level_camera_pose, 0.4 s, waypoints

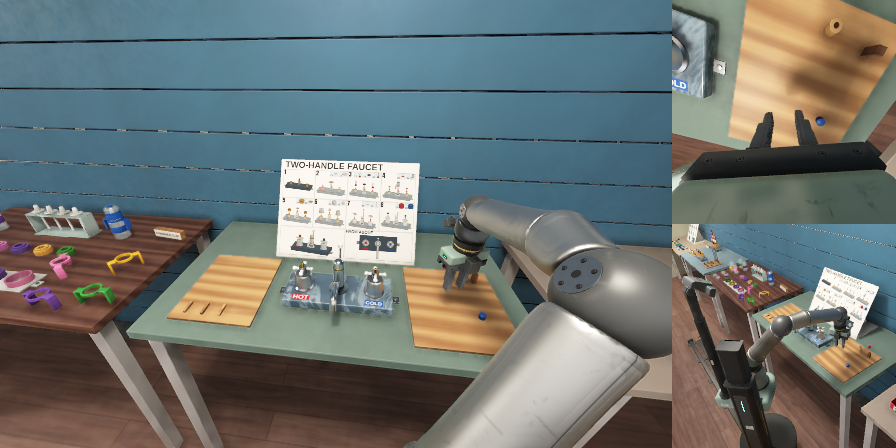R 317 492 544, -2 100 4, 96 1 27, 30. Base. Camera 595, 0 49 87, 100 0 0
R579623386498600504596501527030 B500500500

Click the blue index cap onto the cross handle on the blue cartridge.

R601635378500600500597500522030
